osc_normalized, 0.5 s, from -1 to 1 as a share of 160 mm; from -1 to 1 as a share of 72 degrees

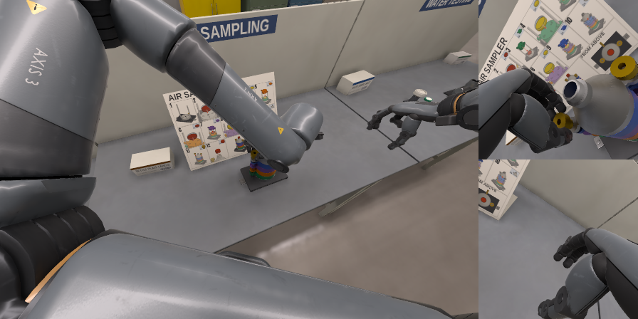R 540 -343 238, 1 0 -100, 93 37 1, 65, tips 17 6 123, 27 88 125, 6 88 125, -13 41 67. L 448 29 174, -13 21 -97, -83 -56 -1, 22, tips 17 -25 124, 25 -65 125, 6 -62 125, -14 -43 56. Base. Camera 120 14 585, 57 12 -81, 20 -98 0

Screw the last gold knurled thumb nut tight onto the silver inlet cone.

[0.000, 0.000, 0.000, 0.000, 0.000, 0.000, -0.36, 0.000, 0.000, 0.000, 0.000, 0.000, 0.000, 0.000, 0.000, 0.000, 0.000, 0.000, 0.000, 0.030, 0.024, -0.001, -0.093, -0.063, -0.011, -0.09, 0.003, 0.120, -0.006, 0.008, -0.105, 0.000, 0.000, -0.124, -0.007, 0.000, 0.007, 0.031, 0.000, 0.000, 0.000]
